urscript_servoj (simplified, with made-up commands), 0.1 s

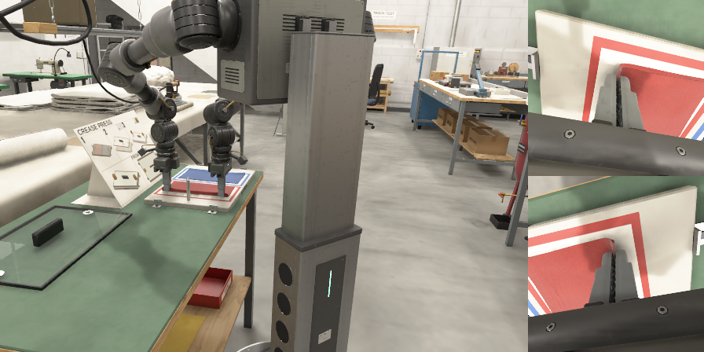R joints 67 -11 -120 81 -61 -18 137, 359 41 38, 0 0 -100, -72 70 0, 3. L joints 74 18 -123 78 -50 -8 18, 502 188 38, 0 -1 -100, 71 -70 1, 3. Torso joints 928. Base. Camera -848 683 553, 78 -54 -31, -55 -83 3
right: servoj([1.1662, -0.1923, -2.0956, 1.4070, -1.0723, -0.3197, 2.3944])
right: rq_move(249)
left: servoj([1.2871, 0.3056, -2.1391, 1.3653, -0.8745, -0.1424, 0.3119])
left: rq_move(249)
set_torso([0.928])
set_base([0.000, 0.000, 0.0000])

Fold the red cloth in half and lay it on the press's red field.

right: servoj([1.1507, -0.2021, -2.0960, 1.3884, -1.0704, -0.3238, 2.3881])
right: rq_move(235)
left: servoj([1.2790, 0.3090, -2.1427, 1.3585, -0.8709, -0.1379, 0.3049])
left: rq_move(235)
set_base([0.000, 0.000, 0.0003])
